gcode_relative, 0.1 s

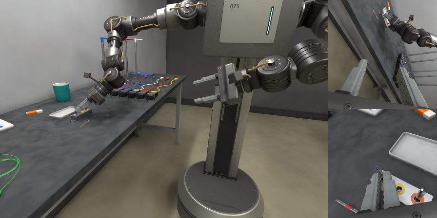R 428 -658 844, 53 -59 -61, -75 -66 0, 6. L 451 -146 980, -19 -91 -36, -57 -20 79, 50. Camera 1012 -88 1128, -89 -27 -35, -30 95 2

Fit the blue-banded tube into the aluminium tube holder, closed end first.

T1 G91 G1 X0.0 Y0.0 Z0.0 A0.0 B0.0 C0.0 S0.3
